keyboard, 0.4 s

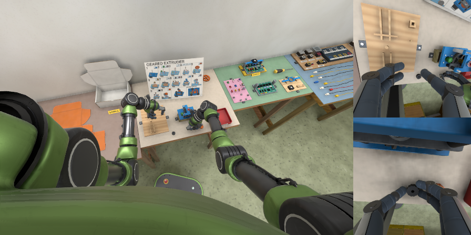R 121 946 394, 2 100 1, 91 -2 41, 20, tips 0 -20 145, 12 16 146, -12 18 146. L -118 827 435, 24 97 6, 94 -24 24, 33, tips 0 26 146, 12 -24 146, -12 -25 146. Base. Head 13 63. Camera 964, 0 89 45, 100 0 0

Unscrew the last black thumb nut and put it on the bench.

R> z11 thumb 0 -4 0 index 0 5 0 middle 0 5 0
